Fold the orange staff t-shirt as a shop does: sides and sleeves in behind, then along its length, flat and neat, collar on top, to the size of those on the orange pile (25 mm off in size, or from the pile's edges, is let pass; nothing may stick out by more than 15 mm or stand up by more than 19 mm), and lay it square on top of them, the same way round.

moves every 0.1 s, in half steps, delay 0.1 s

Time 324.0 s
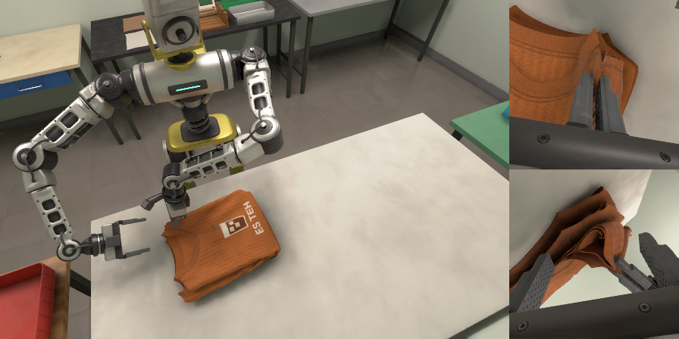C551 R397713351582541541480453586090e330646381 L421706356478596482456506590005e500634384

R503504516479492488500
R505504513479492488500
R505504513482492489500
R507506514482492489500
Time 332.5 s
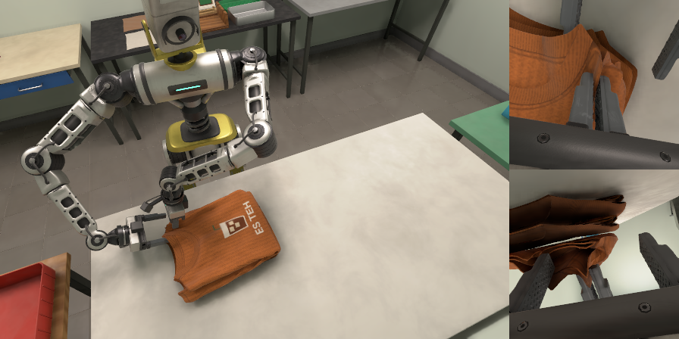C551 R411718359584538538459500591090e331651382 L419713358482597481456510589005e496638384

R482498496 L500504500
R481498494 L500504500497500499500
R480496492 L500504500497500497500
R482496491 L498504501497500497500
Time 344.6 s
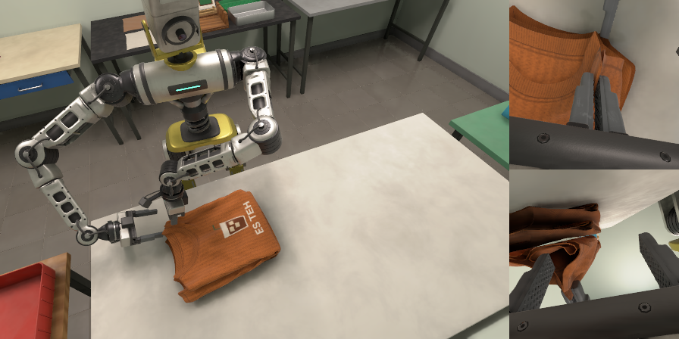C551 R404717364584538538459500591090e327648386 L420705357480596481457509590004e499634384

R518502511
R518502511e504500494
R520500508e506498492
R519500506
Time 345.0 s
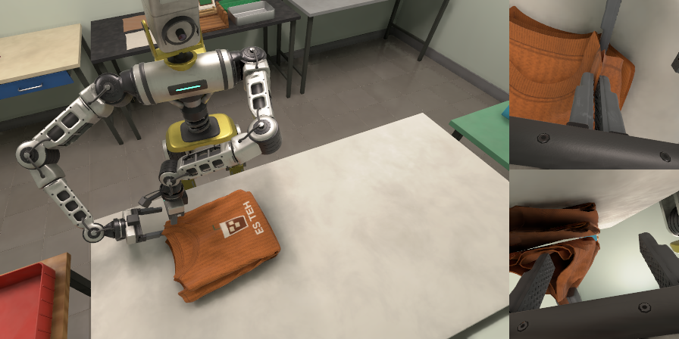C551 R408718366584538538459500591090e327649386 L420705357480596481457509590004e499634384

R515502507
R515500507
R513500506
R510500505
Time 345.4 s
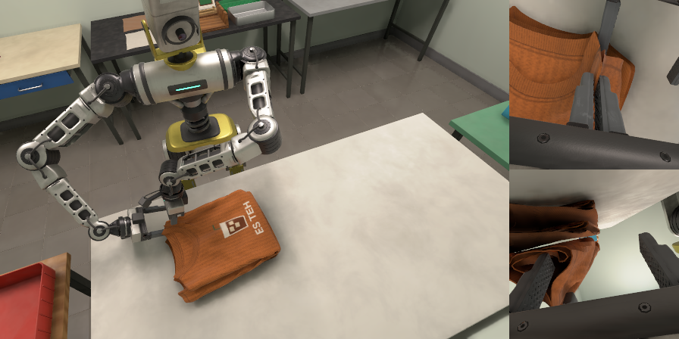C551 R412718367584538538459500591090e328649385 L420705357480596481457509590004e499634384

R505500502
hold
hold
R501500497 L500502500
R502502495 L501504502
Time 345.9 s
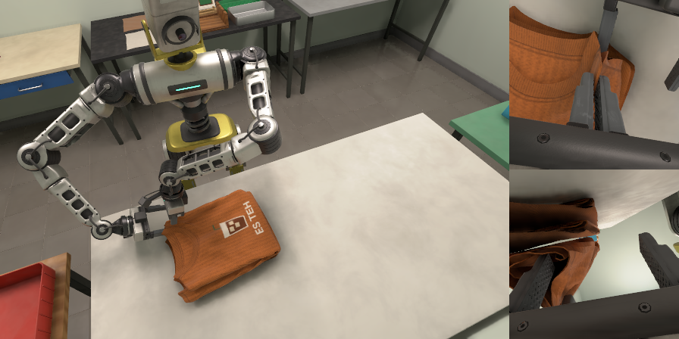C551 R413718368584538538459500591090e328649385 L420705357480596481457509590004e499634384

R504500492 L499504503
R504500492 L498504501
R504500492 L498506501
R504500492 L498506501
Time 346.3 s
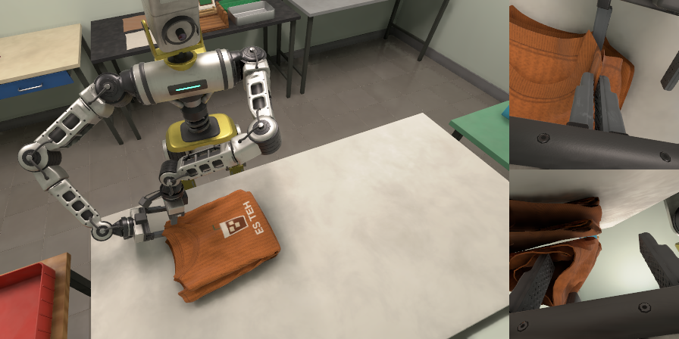C551 R414718367584538538459500591090e329650384 L420706357480596481457509590004e499635384

R504500492 L498506501
R505500490 L501506502
R505500490 L501506502
R503500490 L500506500
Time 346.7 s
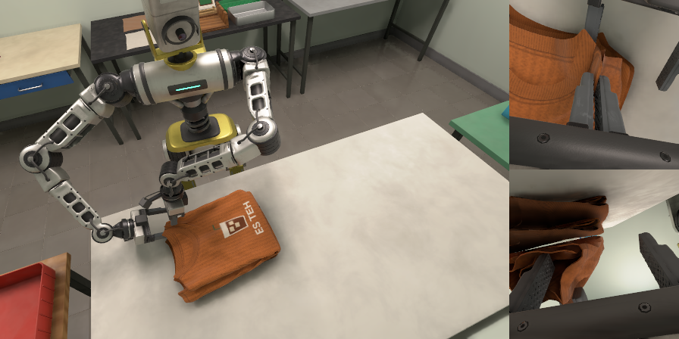C551 R415718365584537538458500591090e330651383 L420708358480596481457509590004e498636384

R504500492 L498508501
R506500492 L498508501
R504500492 L499506503
R504500492 L501504502
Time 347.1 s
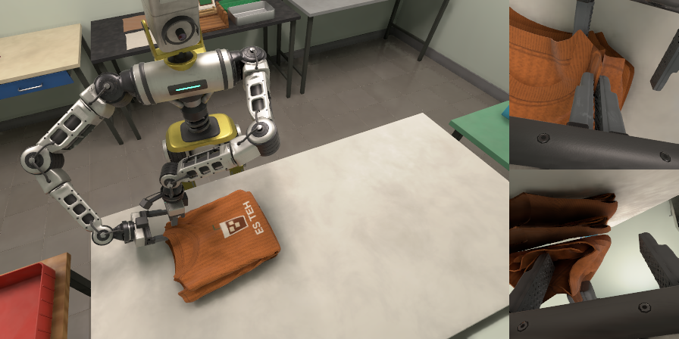C551 R416718363584538538458500591090e331651382 L419709358480596481457509590004e498636384

R502500495 L500504500
R502500495 L500504500
hold
hold
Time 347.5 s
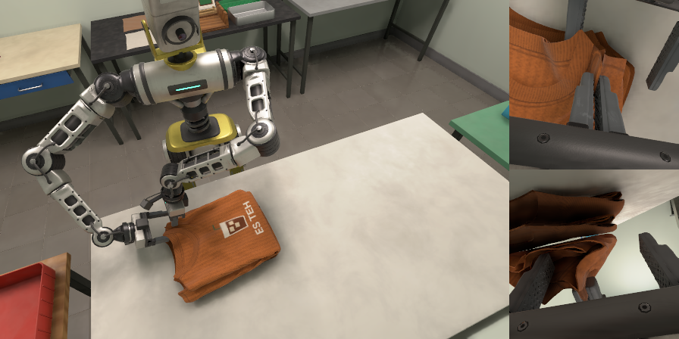C551 R416718362584538538459500591090e332651382 L419710358480596481457509590004e498637384

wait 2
L498502501499500498520
L499504503499500496500
L497506503499498496500
L497506503498498494500
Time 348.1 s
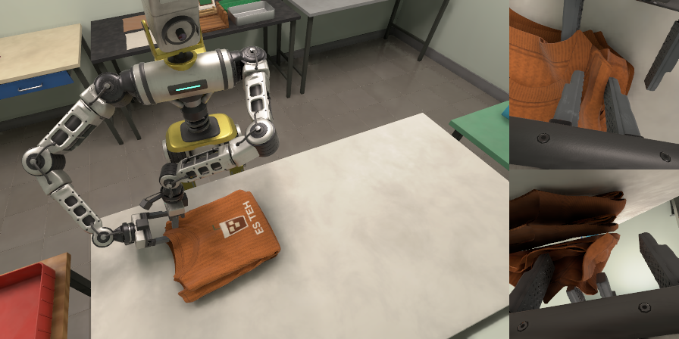C551 R416718362584538538459500591090e332651382 L419710358481596481457510590024e497637384

L498508505498500494500
L497506503498500494500
L497506503
L497504503499498496500
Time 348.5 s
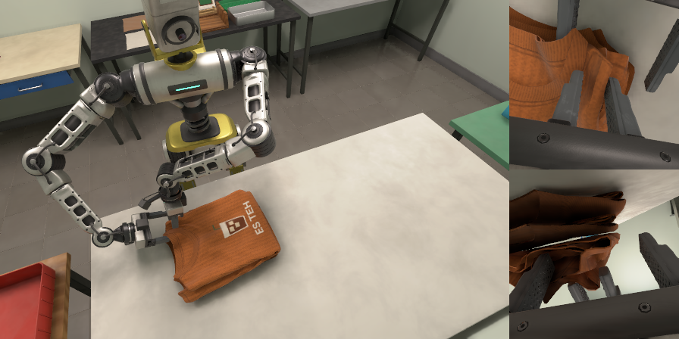C551 R416718362584538538459500591090e332651382 L418712359485597479456513589024e494637384

Le489492498
hold
L500500500
hold
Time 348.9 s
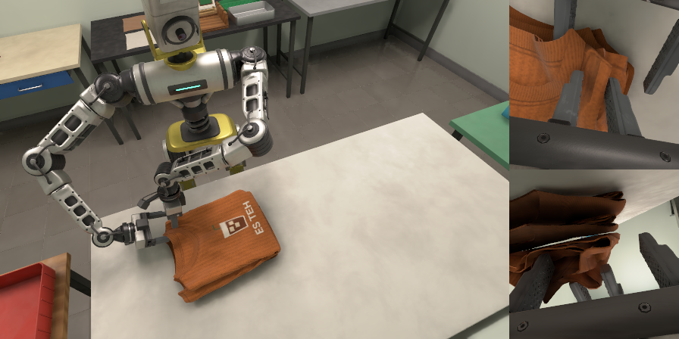C551 R416718362584538538459500591090e332651382 L418712359487597478456514589024e492636384

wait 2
R501500497
R502500495
R504500492
R504500492
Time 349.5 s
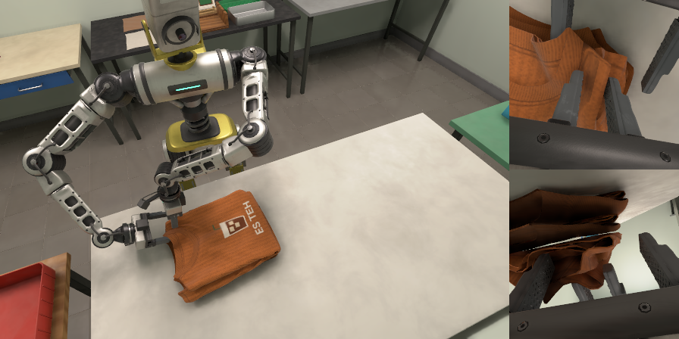C551 R417718361584538538459500591090e333652381 L418712360487597478456514589024e492636384

R503500490
R505500490
R505500490
R504500488
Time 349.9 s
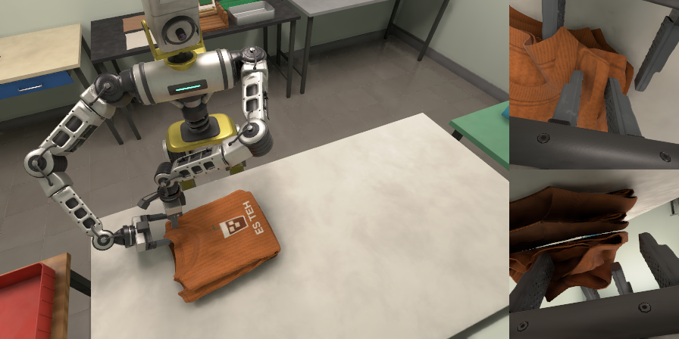C551 R417718359584537539458500591090e334652380 L418712360487597478456514589024e492636384

R504500488
R505500490
R506500492
R504500492
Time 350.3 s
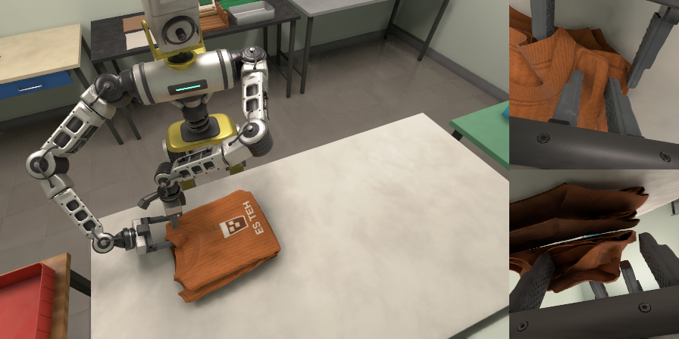C551 R418718357584538538458500591090e335653379 L418712360487597478456514589024e492636384

R502500493
R502500495
R503500497
hold
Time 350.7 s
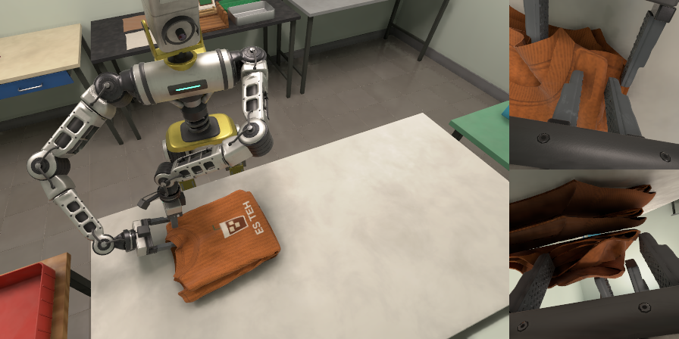C551 R419718355584537538458500591090e336653378 L418712360487597478456514589024e492636384

hold
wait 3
L500500500504502501500
L498502501506502500500
L497502499509502501500
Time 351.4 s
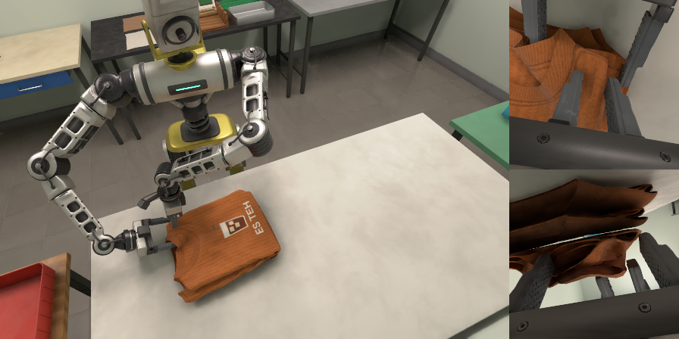C551 R419718355584538538459500591090e336653378 L418712360487597480456512589024e492637384

L496502501511502501500
L498504501511502501500
L496506501510502499500
L496508499508500499500
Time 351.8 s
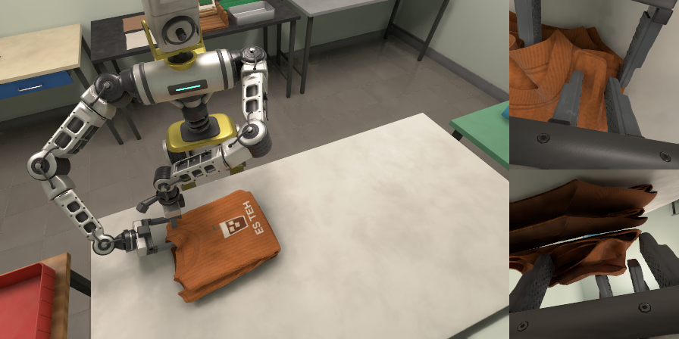C551 R419718355584538538459500591090e336653378 L417713360486598488458505590024e491638384

L495510498508500499500
L499510496506502500500
L499508498504502499500
L500504500502500499500
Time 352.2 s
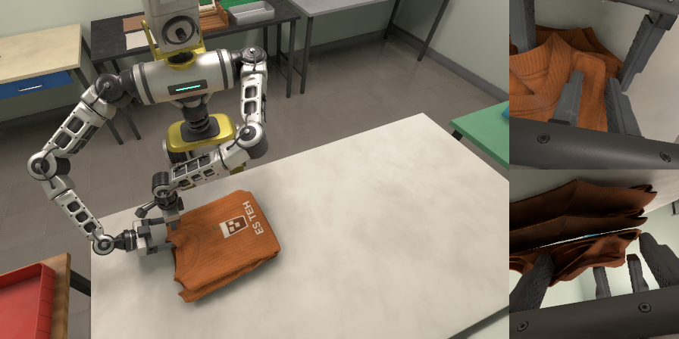C551 R419718355584538538459500591090e336653378 L417715359487599494458500591024e489640384

hold
hold
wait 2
L500500500500500500492
hold
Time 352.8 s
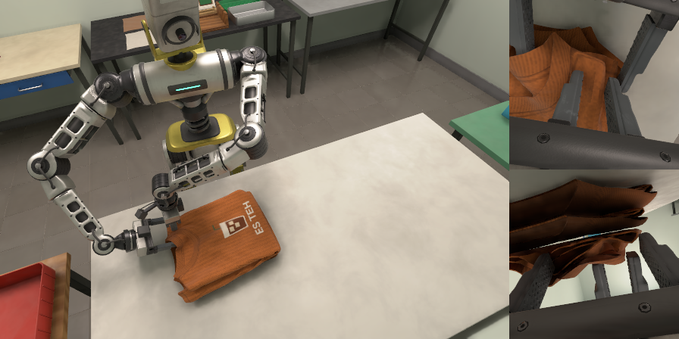C551 R419718355584538538459500591090e336653378 L417716359487599494458500591024e489640385

L500500500500500500493
hold
L500500500500500500497
hold
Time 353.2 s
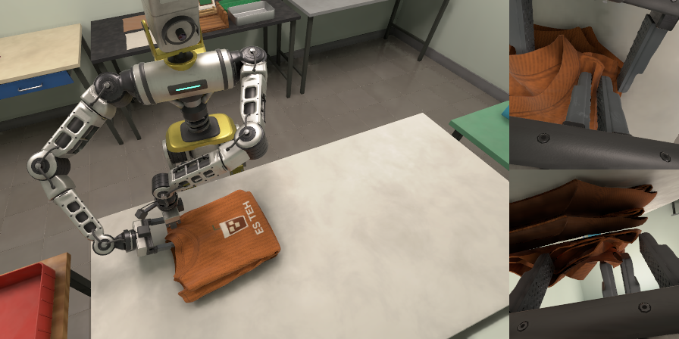C551 R419718355584538538459500591090e336653378 L417716359487599494458500591004e489640385

L500500500500500500497
hold
hold
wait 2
R495500498
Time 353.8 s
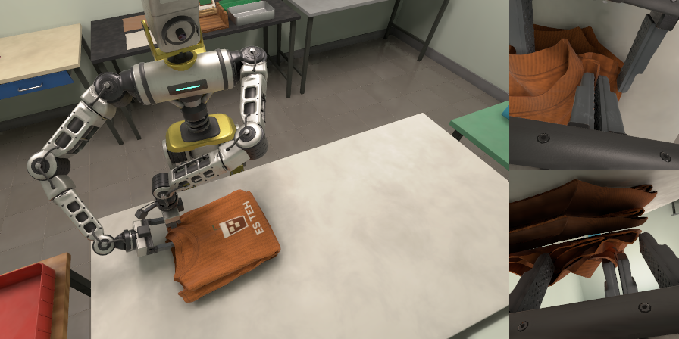C551 R419718355584538538459500591090e336653378 L417715359487599494458500591003e489640385

R489500498
R484500497
R484500495 L500498500499500498500
R484500495
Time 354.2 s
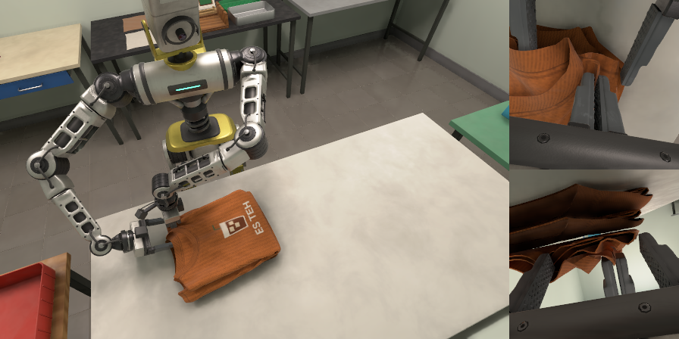C551 R416718354584538538458500591090e336653379 L417715359488599494458500591003e489640384

R481500494 L500498500
R478500493 L500498500498500501500
R478500493
R478500493 L500498500
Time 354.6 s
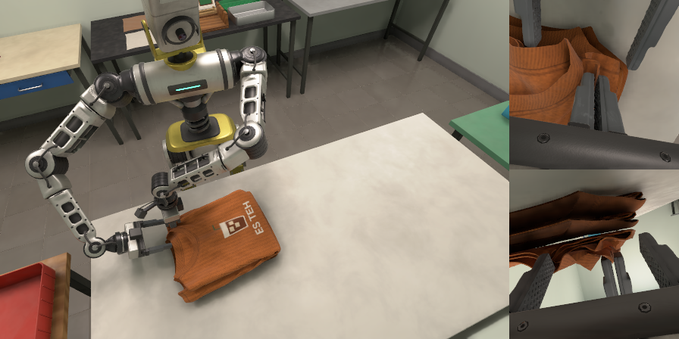C551 R412718353584538538459500591090e335652379 L417715359488599493458501591003e489640384

R478498491 L501496502499500498500
R478496491 L501496502497500499500
R478496491 L498498501
R480496492 L500498500
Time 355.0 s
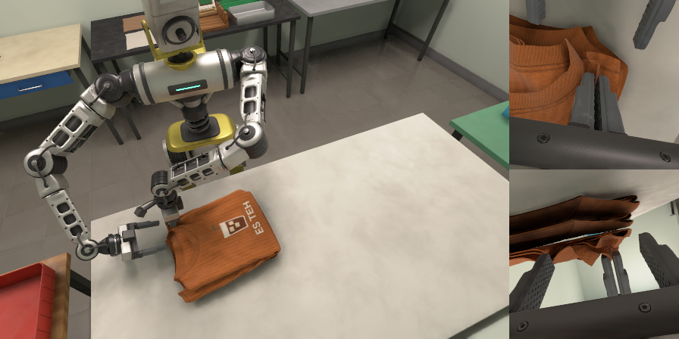C551 R407717351584538538459500591090e334652380 L417714360488599492458503591003e489639384

R482494491
R482494491
R485496493 L500498500499500498500
R487496494
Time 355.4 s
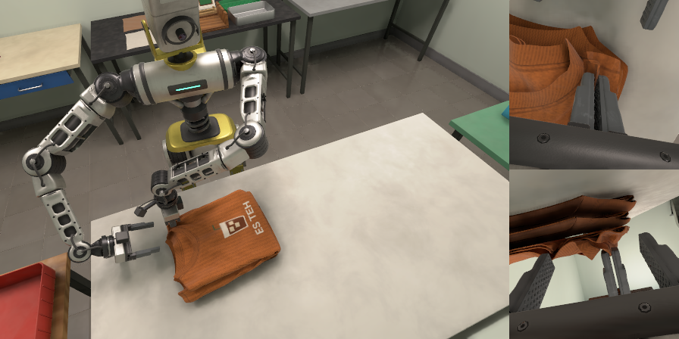C551 R403716349584538538459500591090e333651380 L417714360489599492458503591003e489639384

R490496495
L501500502
hold
R500500500 L500500500
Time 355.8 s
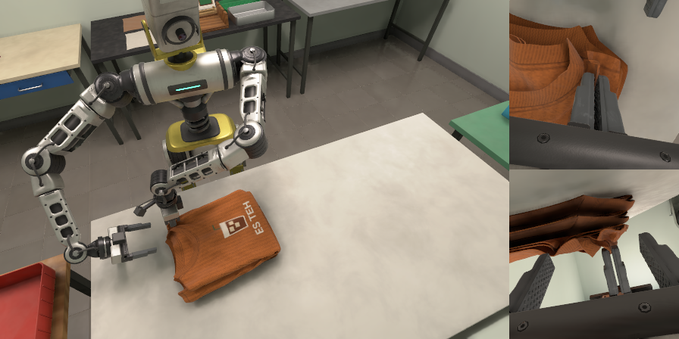C551 R402716349584538538459500591090e333651380 L417714360489599492458503591003e489639384

hold
L498500501498500501500
L499500503497498499500
L499498504495498498500
L498498507493500498500
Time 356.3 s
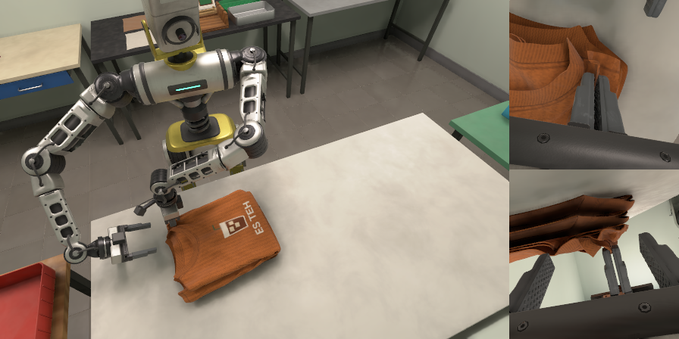C551 R402716349584538538459500591090e333651380 L417714360490599490458505590003e489639384

L496500508493500498500
L498500507492498496500
L498500507492498496500
L498498507492498496500
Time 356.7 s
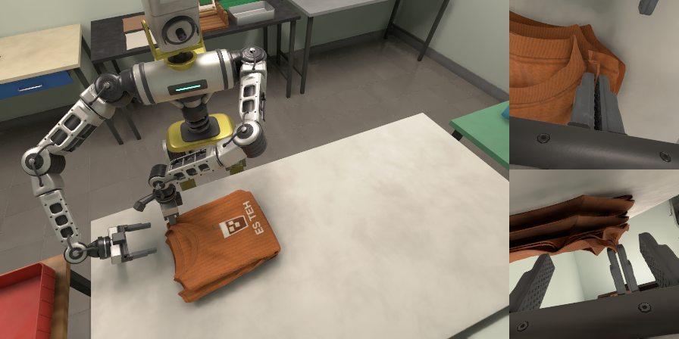C551 R402716349584538538459500591090e333651380 L416714362492598484457511590003e488637384

L496498508490498495500
L498500507490498495500
L498502507490500495500
L498502505490498495500
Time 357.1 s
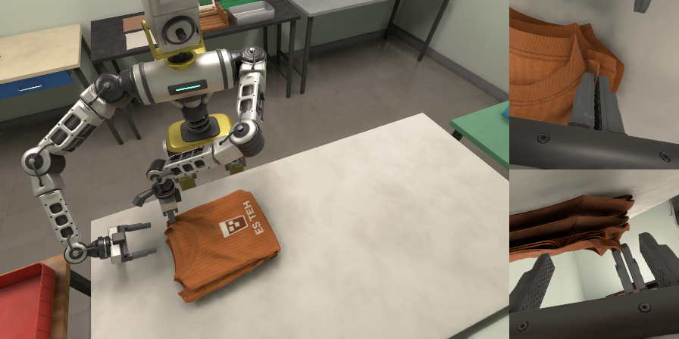C551 R402716349584538538459500591090e333651380 L416714363495597477457518588003e486636384

L498504505490498495500
L499506504490498495500
L499506504490498495500
L499506503490500495500e491512503
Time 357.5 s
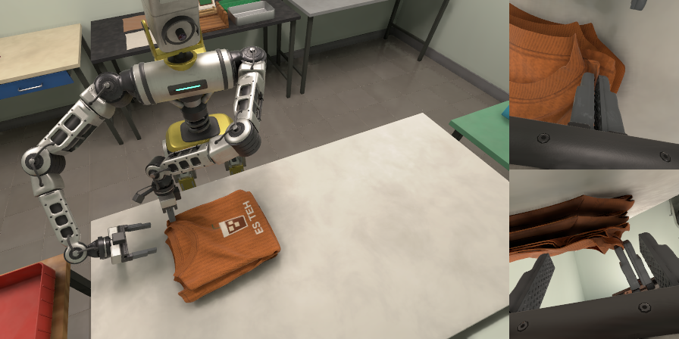C551 R402716349584538538459500591090e333651380 L415715364500595469456528585003e483636384

L499506503492500496500
L499506503493498498500e498520505
L501504502495498498500
hold
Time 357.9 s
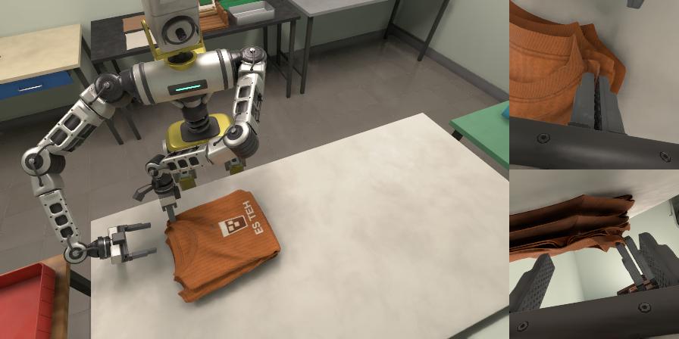C551 R402715348584538538459500591090e333651380 L415716365502593464456533584003e482639385

Le503508501
hold
hold
hold
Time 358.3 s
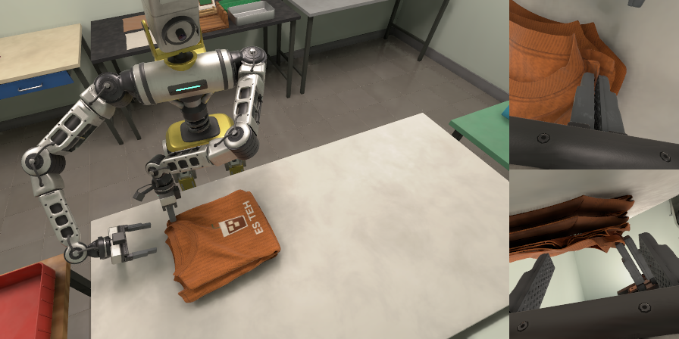C551 R402716349584538538459500591090e333651380 L415716365502593464456533584003e482641385

hold
L498502501
L499502503
hold
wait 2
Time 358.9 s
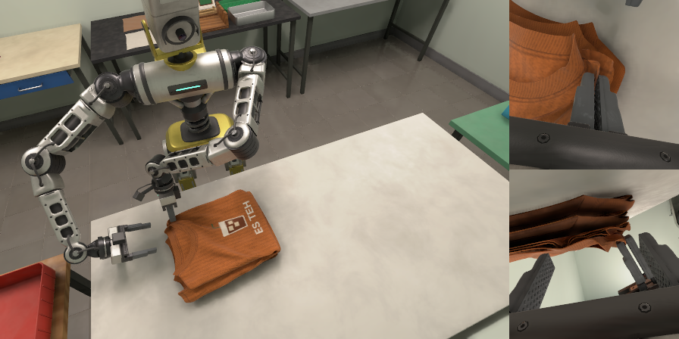C551 R402716349584538538459500591090e333651380 L415716365502593464456533584003e482641385

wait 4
L500498500497500499523
L501496502e505510502
L501498502500500500500
hold
L500494500503500501500
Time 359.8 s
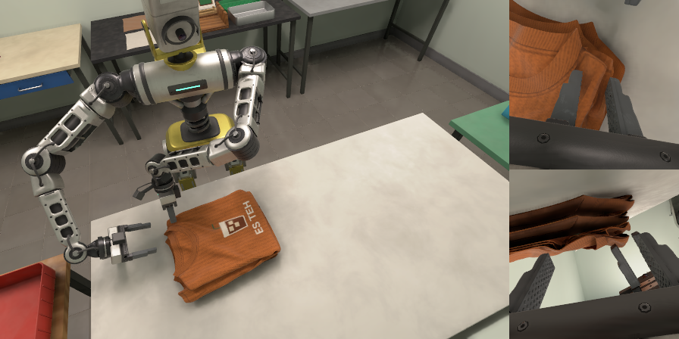C551 R402716349584538538459500591090e333651380 L415716365502593463457534583026e483642385

L501486502505502502500e513504500
L501480502505502502500
L503480503507500502500
L503476503508500504500
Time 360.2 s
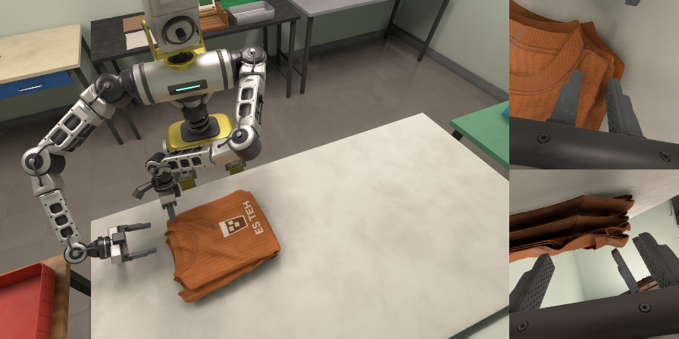C551 R402716349584538538459500591090e333651380 L415712366501594467457530585026e485642385

L505476502508502504500
L509474501508502504500
L511474502508500504500
L515472501508500504500
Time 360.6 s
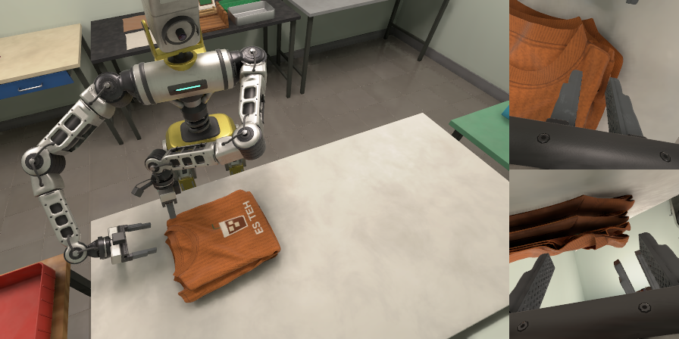C551 R402716349584538538459500591090e333651380 L417707366498596472457524587026e490640384

L516472499508502504500
L522474497507502502500
L524474496507500502500
L526476495508500504500
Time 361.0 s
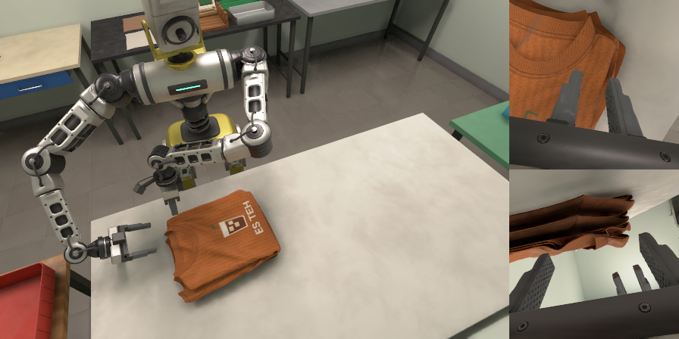C551 R402716349584538538459500591090e333651380 L421701366495597478457518588026e496637384

L526478495508502504500
L526480495505502502500
L524482496505500502500
L522484497505500502500
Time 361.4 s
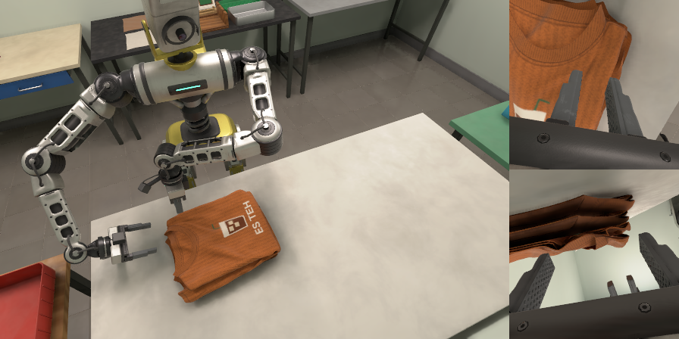C551 R402716349584538538459500591090e333651380 L427696365493598482457513589026e503635384

L518488496
L509494497502500499500
L504498499
hold
